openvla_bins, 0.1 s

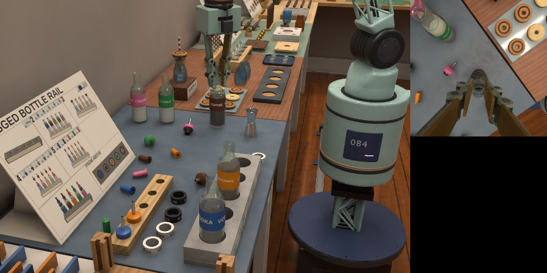R 41 -187 1492, 0 89 45, 87 -22 44, 26. Base. Camera 665, 0 -90 -44

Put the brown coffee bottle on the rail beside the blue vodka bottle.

128 126 112 128 128 128 21 128 128 128
